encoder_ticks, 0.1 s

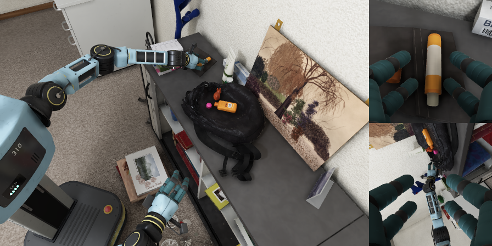R joints 58 12 -47 76 98 -55 155, 556 127 193, 9 96 -28, -43 -22 -88, 35, tips 18 -26 131, 19 25 131, -19 26 131, -19 -25 131. L joints 23 80 -34 54 -140 36 -28, 438 839 38, 36 73 -58, 89 -45 0, 43, tips 19 29 131, 19 -30 131, -19 -23 130, -19 24 131. Torso joints 550. Camera 671 -150 922, -18 55 -82, 95 30 0
2703,2180,1515,2913,3166,1424,3812,35,18,-26,131,19,25,131,-19,26,131,-19,-25,131,2312,2954,1658,2664,458,2461,1734,43,19,29,131,19,-30,131,-19,-23,130,-19,24,131,550

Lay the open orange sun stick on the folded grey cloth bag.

2703,2181,1515,2915,3166,1424,3813,35,18,-26,131,19,25,131,-19,26,131,-19,-25,130,2308,2968,1660,2677,468,2468,1735,42,19,29,131,19,-29,131,-19,-29,131,-19,29,131,550
